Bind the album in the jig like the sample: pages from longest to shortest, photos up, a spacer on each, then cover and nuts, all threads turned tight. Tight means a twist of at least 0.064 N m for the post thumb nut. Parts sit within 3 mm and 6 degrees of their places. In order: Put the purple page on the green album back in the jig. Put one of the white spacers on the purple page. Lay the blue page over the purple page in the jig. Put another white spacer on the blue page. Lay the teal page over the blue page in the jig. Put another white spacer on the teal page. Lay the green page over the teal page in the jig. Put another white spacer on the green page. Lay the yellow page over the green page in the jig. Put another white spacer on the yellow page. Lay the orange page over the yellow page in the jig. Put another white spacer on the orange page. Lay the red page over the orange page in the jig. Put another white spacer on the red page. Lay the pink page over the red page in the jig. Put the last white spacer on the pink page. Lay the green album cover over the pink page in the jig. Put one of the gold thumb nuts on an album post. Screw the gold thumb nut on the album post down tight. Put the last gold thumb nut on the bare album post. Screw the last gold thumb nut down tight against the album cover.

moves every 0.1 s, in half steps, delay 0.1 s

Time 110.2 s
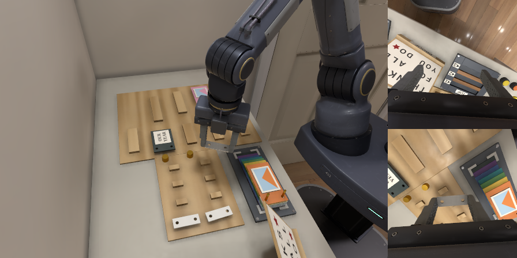C545 R522618354499600500598501479058e567522405 L579590264500600500557500418110e653519285

R588496420499462497500
R586496421501462498500
R586496421500460500500
R582498428498464499500
R561508447498474499500
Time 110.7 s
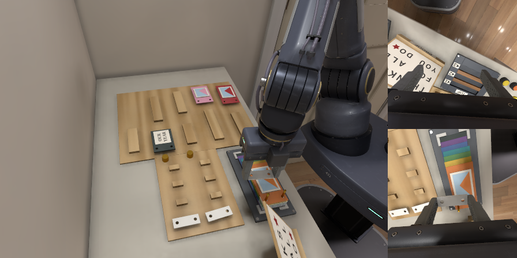C545 R544618333500600501599500514058e568521398 L579590264500600500557500418110e653519285

R537518467500486500500
R516516487500494500500
hold
hold
hold
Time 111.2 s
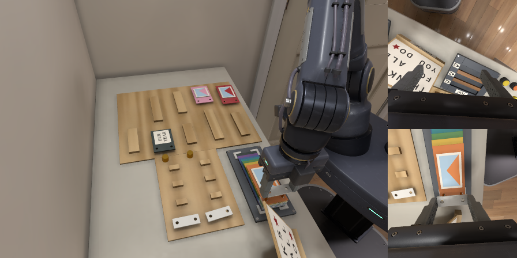C545 R551620327500600501597500524058e567522392 L579590264500600500557500418110e653519285

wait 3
R501500503
hold
R501498503
hold
hold
R500500500
R500502500
R502506501
R502510501
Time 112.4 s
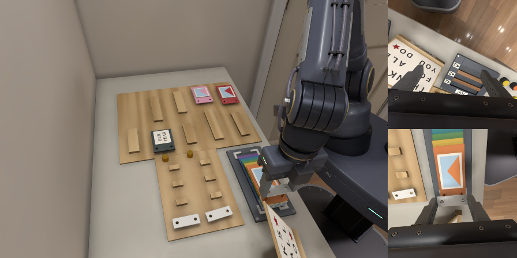C545 R550621327500600500597500523058e567522392 L579590264500600500557500418110e653519285

R502512501
R502512501
R502510501
R502510501
R502510501
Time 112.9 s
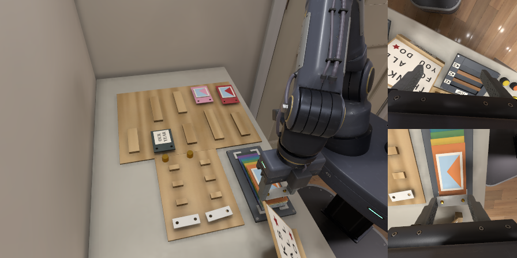C545 R550624327500600500597500523058e566523391 L579590264500600500557500418110e653519285

R502512501
R501512503
R501512503
R502510501
R502506501
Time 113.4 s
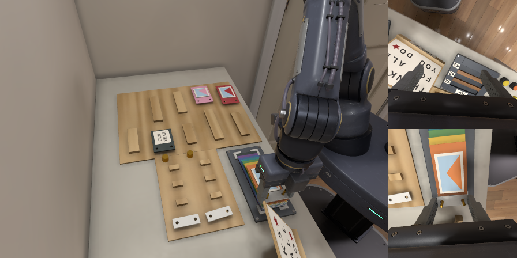C545 R550627327500600500597500523058e565523389 L579590264500600500557500418110e653519285

hold
hold
R502498501500500500511
hold
hold
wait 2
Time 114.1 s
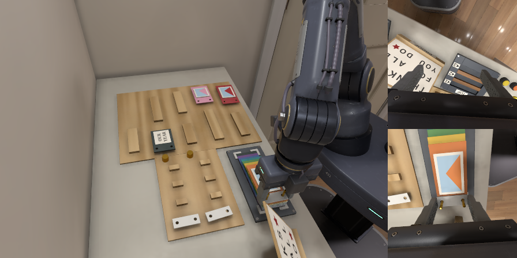C545 R550628327500600501597500523062e565523389 L579590264500600500557500418110e653519285

hold
hold
R501486503
R499468504
R497460529
R492462560
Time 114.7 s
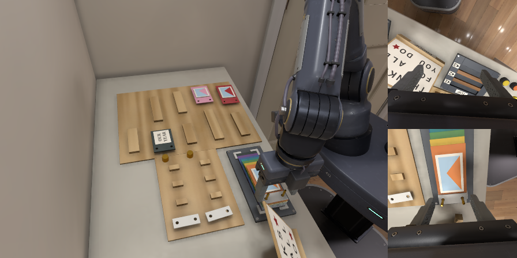C545 R550624327500600500597500524069e566523390 L579590264500600500557500418110e653519285

R488478591500502500500
R486492605
R484504611500502500500
R484504611
R484504611500502500500
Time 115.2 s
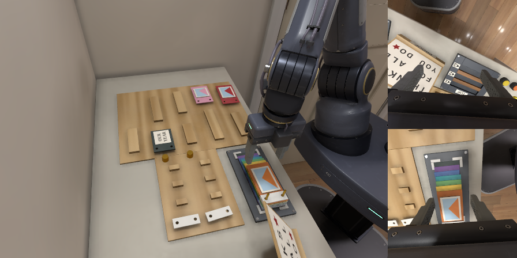C545 R546621352500600500597500522069e574518408 L579590264500600500557500418110e653519285

R485504609
R484504611
R485504609
R484504611500502500500
R485504609
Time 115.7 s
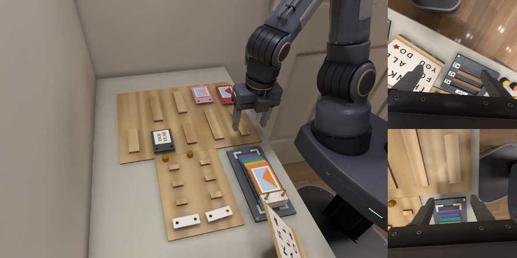C545 R542622380500600499598500522069e587517422 L579590264500600500557500418110e653519285

R483504612502502501500
R484504611
R483502612502502501500
R485502609
R485508609
